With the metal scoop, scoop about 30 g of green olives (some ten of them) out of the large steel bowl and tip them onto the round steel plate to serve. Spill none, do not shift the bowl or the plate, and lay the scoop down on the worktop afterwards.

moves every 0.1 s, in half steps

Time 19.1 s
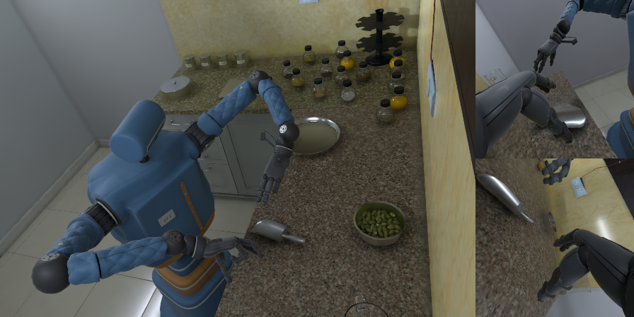C538 R452725402544582463584477548096t517490623i529604624m506604625r487540566e347663374 L475725473460591487527525593096t517511623i529397624m506395625r487460567e485670572

R472488463500516498500 L501564438511532506500e552532379
R475490469500514498500 L505562438513530505500e543540374
R481492477500510500500 L505554446513526505500e529536385
R487494486500506500500e497496503 L503544454513522503500e516532401
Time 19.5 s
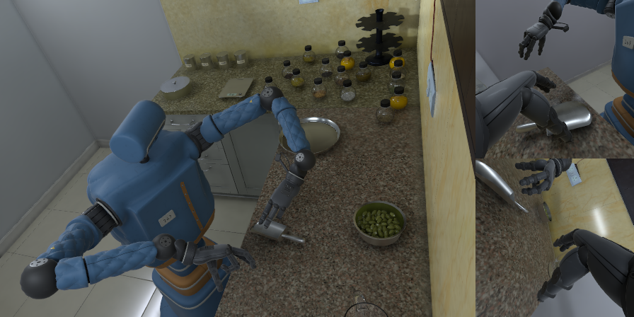C538 R447723395540582459589476539096t517490623i529604624m506604625r487540566e340663373 L476739460455589506547518587096t517511623i529397624m506395625r487460567e494677547

R493494495e498502498 L502532469508516500500e510528430
L501524485504510499500e505524456
L501512496e502514481
Le501506494
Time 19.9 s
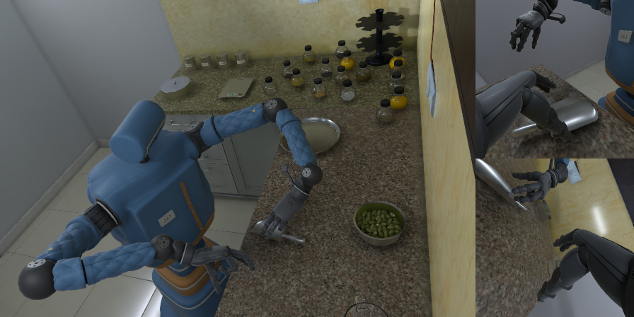C538 R447723394540581458589476538096t517490623i529604624m506604625r487540566e339663373 L477745456455588514554514583096t517511623i529397624m506395625r487460567e495681537

L498498502
hold
hold
hold
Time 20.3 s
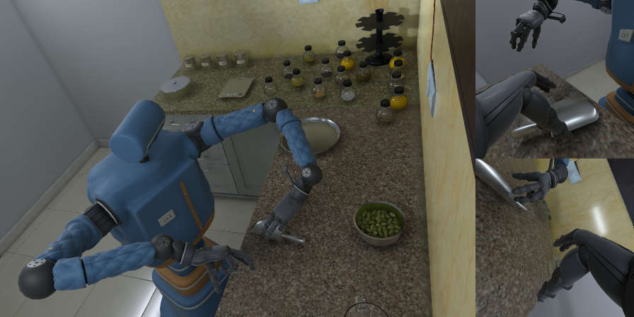C538 R447723394540581458589476538096t517490623i529604624m506604625r487540566e339663373 L477745456456589514554514583096t517511623i529397624m506395625r487460567e495682537

hold
L497494503
R498498502
L498496502
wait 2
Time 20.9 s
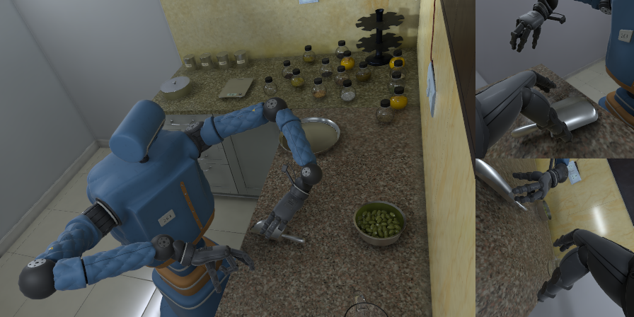C538 R447723394540581458589476538096t517490623i529604624m506604625r487540566e339663373 L477744456456589514554514583096t517511623i529397624m506395625r487460567e495681537

L498510500502498498500
L498524500501496494500
L498534500
L498538502
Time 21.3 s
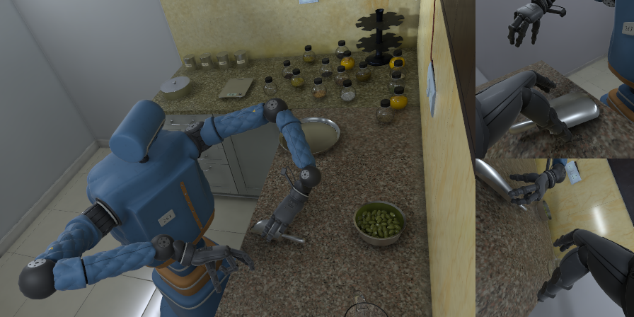C538 R447723394540581458589476538096t517490623i529604624m506604625r487540566e339663373 L477748456458590513553512584096t517511623i529397624m506395625r487460567e495683537

L498534502500500498500
L498526502
L498514500
L498508500
